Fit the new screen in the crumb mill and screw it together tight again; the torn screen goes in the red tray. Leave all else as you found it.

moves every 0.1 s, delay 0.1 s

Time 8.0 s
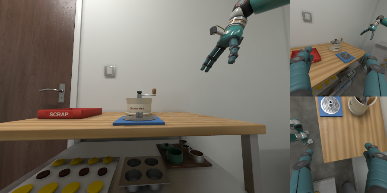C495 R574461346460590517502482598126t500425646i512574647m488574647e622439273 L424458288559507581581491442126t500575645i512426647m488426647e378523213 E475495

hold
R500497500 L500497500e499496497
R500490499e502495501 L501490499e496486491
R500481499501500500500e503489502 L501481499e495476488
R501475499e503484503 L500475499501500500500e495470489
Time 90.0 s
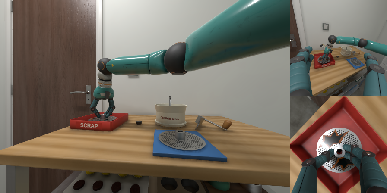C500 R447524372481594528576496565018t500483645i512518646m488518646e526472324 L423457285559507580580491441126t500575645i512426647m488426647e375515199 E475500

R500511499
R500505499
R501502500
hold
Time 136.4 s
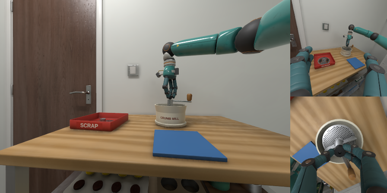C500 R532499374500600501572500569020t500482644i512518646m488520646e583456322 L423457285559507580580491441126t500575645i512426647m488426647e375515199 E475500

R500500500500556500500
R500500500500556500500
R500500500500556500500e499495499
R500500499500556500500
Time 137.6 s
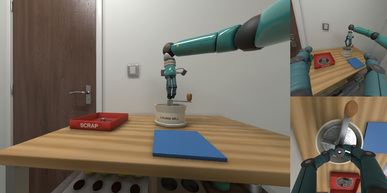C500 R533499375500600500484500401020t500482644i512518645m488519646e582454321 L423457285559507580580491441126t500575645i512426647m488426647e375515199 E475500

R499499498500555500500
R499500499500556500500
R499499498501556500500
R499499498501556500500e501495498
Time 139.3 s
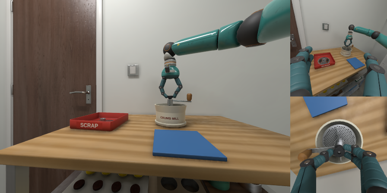C500 R533499374500600500406500534025t500479645i512520646m488521646e583451320 L423456285559507580580491441126t500575645i512426647m488426647e375515199 E475500

R500500501500456500500e499498500
R501501501500451500500
R500500501500448500500
R500501501500448499500t500499500i500501500
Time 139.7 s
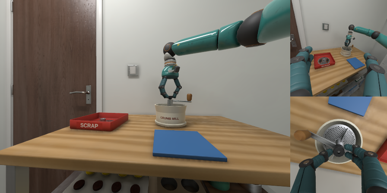C500 R533499374500600500405500470029t500477645i512522646m488523646e583451320 L423457285559507580580491441126t500575645i512426647m488426647e375515199 E475500

R500500501500449500500t500498500i500502500m500501500
R499500501500448500500
R499500500500448500500
R499500500500448500500t500499500m500501500
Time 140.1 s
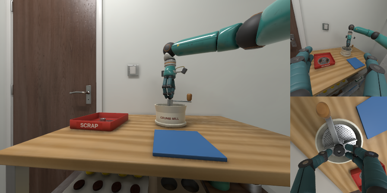C500 R533499375500600500452500412032t500475645i512524646m488524646e583453321 L423457285559507580580491441126t500575645i512426647m488426647e375515199 E475500

R499500500500448500500i500501501
R499500500500448500500e499498500
R499501500500448499500
R499500500500448500500
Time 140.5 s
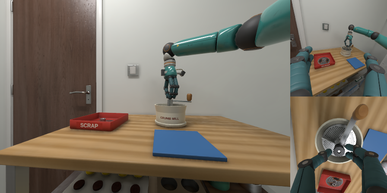C500 R533499375500600500527500404033t500474645i512525647m488525646e582454321 L423457285559507580580491441126t500575645i512426647m488426647e375515199 E475500

R499500499499448500500
R500500499500449500500
R500500499500448500500
R500500499500448500500
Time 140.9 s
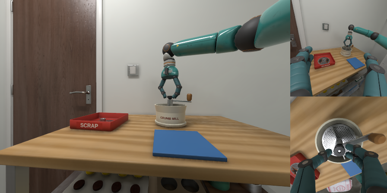C500 R532499374500600500586500449033t500474645i512525647m488525646e582455321 L423457285559507580580491441126t500575645i512426647m488426647e375515199 E475500

R499500499500448500500
R500500499500448500500
R500500499500448500500e499499501
R501500500500448500500
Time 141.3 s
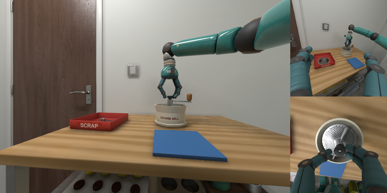C500 R532499374500600500597500524033t500474645i512525647m488525646e583456322 L423457285559507580580491441126t500575645i512426647m488426647e375515199 E475500

R501499499500448500500
R501500499500451500500
R500500500500459500500
R500500500500469500500
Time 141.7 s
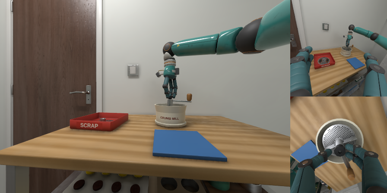C500 R532499374500600500556500583033t500474645i512525647m488525646e583456322 L423457285559507580580491441126t500575645i512426647m488426647e375515199 E475500

R500500500500482500500
R500500500500492500500
hold
hold
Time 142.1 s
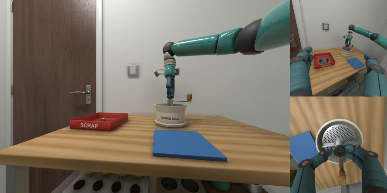C500 R532499374500600500535500594033t500474645i512525647m488525646e583457322 L423456285559507580580491441126t500575645i512426647m488426647e375515199 E475500

R500501500t500503501i500495500m500496501
R500501500500502500500t500510501i500490500m500490501
R500501500500504500500t500506499i500494499m500495499
R500500500500506500500t500515494i500488496m500488496
R499500499500514500500t500521489i500482492m500482492
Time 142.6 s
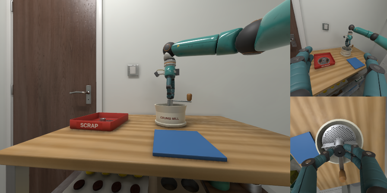C500 R532499374500600501538500593023t500480646i512520647m488521648e583457322 L423457285559507580580491441126t500575645i512426647m488426647e375515199 E475500

R499500499500524500500t500523489i500481492m500481492e499497500
R499499500500537500500t500523489i500480492m500479492
R499499500500547500500
R499499500500552500500
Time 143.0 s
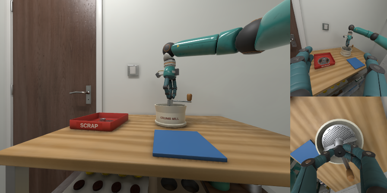C500 R532499374500600500567500574019t500482644i512518646m488519646e583456322 L423457285559507580580491441126t500575645i512426647m488426647e375515199 E475500

R499499500500553500500
R500499500500553500500e500495498
R500499500500554500500
R500499499500553500500
